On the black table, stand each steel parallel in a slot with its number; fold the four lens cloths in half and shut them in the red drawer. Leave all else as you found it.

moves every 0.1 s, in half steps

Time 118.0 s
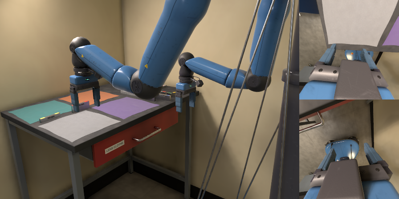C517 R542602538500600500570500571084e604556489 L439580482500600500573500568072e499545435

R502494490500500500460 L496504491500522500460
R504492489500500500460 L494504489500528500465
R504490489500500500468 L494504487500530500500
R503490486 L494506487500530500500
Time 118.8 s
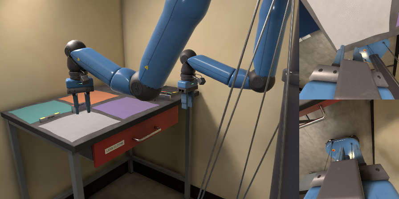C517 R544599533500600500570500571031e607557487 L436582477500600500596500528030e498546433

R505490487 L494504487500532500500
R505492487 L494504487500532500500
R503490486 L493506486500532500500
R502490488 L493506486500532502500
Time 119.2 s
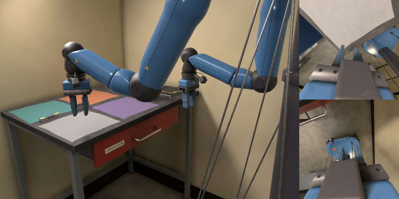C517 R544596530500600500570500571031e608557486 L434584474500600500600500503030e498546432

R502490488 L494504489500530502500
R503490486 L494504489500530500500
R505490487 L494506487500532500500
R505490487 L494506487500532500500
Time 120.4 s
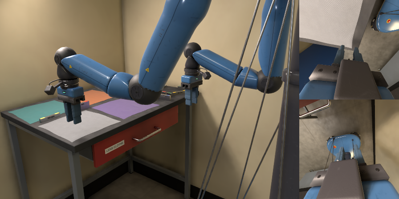C517 R546590521500600500570500571031e612557483 L430587466500600500578500438030e498547428

R501496494500498500500 L497502495500514500500
L498500498500508500500
hold
hold
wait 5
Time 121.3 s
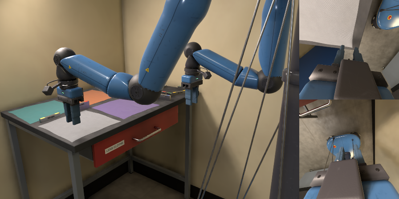C517 R546590521500600500570500572031e612557483 L430587465500600500575500434030e498547428

B502499500
B507498501
B511497502
L498502502 B515495503
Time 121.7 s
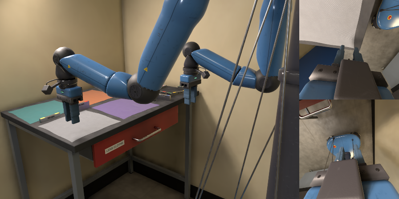C517 R544590523500600500569500572031e611557486 L428587468500600500575500434030e496547430

L498502502500502500500 B519494503
B523493504
B526492505
B528491505
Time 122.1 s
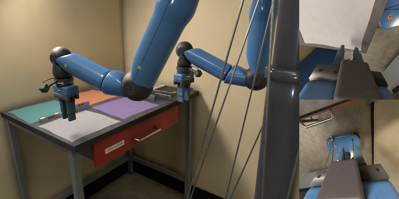C517 R538590533500600500568500573031e605557495 L422587476500600500575500434030e492547438

R500500500 B531491505
B534490506
B536489507
B537489507
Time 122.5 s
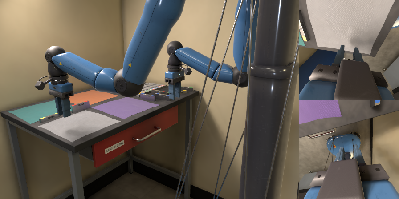C517 R528590546500600500567500574031e597557509 L413587486500600500577500436030e484547450

B538489507
B538488506
B538488506
B537489507
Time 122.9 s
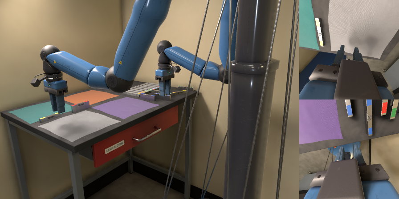C517 R517590561500600500565500576031e587557525 L404587499500600500578500437030e475547464

B536489507
B535489506
B533490506
B531491506
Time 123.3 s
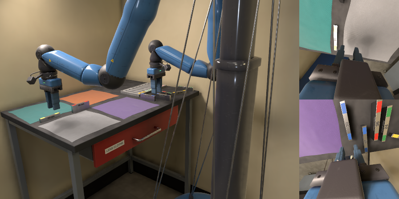C517 R507590573500600500564500577031e577557539 L395588509500600500579500439030e467547476

B528491505
B525492504
B522494504
B518495503
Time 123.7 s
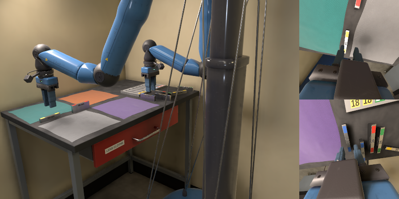C517 R500590582500600500563500578031e569557550 L388587517500600500580500440030e460547484

R500498498 B513496502
B509497502
B506498501
hold
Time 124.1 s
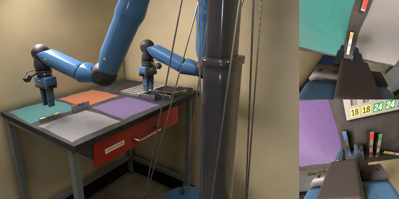C517 R497590585500600500563500578031e566557554 L386587519500600500580500440030e458547488

hold
hold
hold
hold
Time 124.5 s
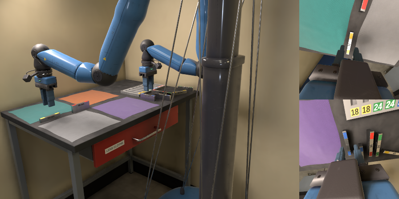C517 R497590585500600500563500578031e567557554 L386587519500600500580500440030e458547488

R498510498500500500496
R494522497
R495532495
R497536495500498500500
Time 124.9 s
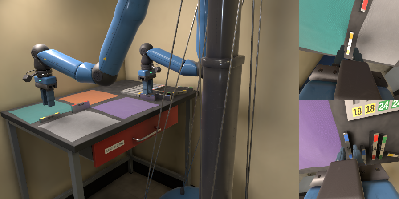C517 R496596584500600500562500578027e567557554 L386587519500600500580500440030e458547488

R498532498
R500522500
R500512500
hold
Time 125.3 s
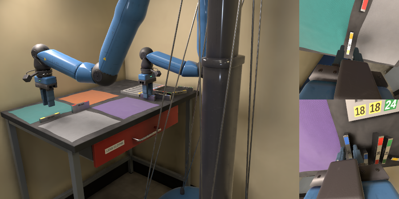C517 R496600584500600500562500579027e568557553 L386587519500600500580500440030e458547488

hold
hold
R500498500500500500474
hold
R500500500
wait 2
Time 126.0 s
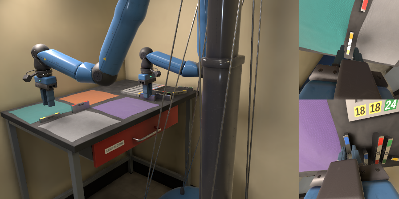C517 R496600584500600500562500579012e568557553 L386587519500600500580500440030e458547488

hold
hold
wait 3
R500484500
R499468504
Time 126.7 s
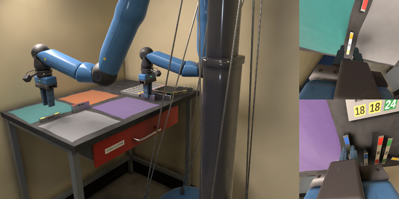C517 R496599584500600500562500579012e568557553 L386587519500600500580500440030e458547488

R489462522
R477462544
R469474563500502500500
R465488575
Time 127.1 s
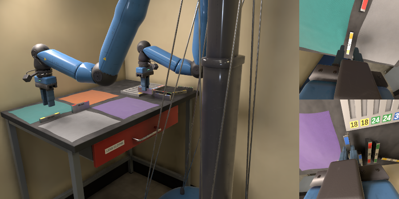C517 R492592593500600500562500578012e559557558 L386587519500600500580500440030e458547488

R468494581
R473494584
R485496587
R497496587
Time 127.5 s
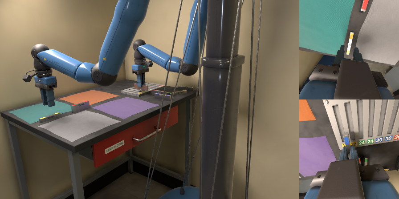C517 R486591612500600500562500578012e548555567 L386587519500600500580500440030e458547488

R512498586
R522500586
R526500585
R527500581
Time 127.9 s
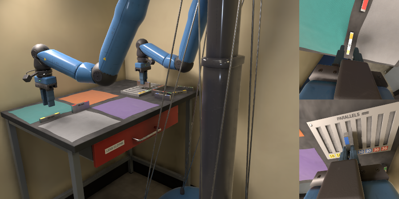C517 R490591632500600500563500578012e544552576 L386587519500600500580500440030e458547488

R528500577
R523502568
R516510544
R508514520
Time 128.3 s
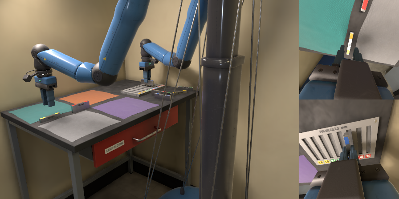C517 R495593646500600500563500578012e542550583 L386587519500600500580500440030e458547488

R503508507
R502500500
hold
hold
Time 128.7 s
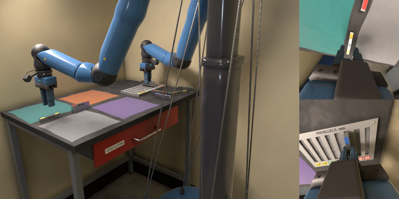C517 R495595647500600500563500578012e543550583 L386587519500600500580500440030e458547488

R502504500
R502510502
R502512502
R500510500
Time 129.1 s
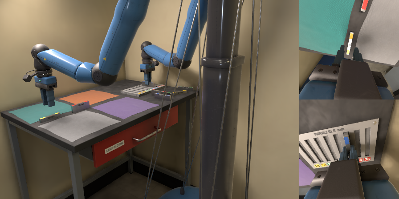C517 R496597647500600500563500578012e543550583 L386587519500600500580500440030e458547488

R500506498
hold
hold
R500500500500500500510
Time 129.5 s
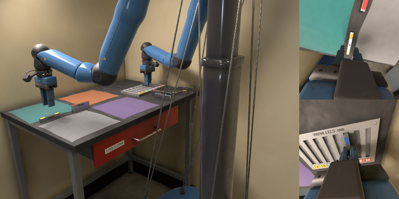C517 R496598647500600500563500578012e543550583 L386587519500600500580500440030e458547488

R500500500500500500506
hold
hold
hold
hold
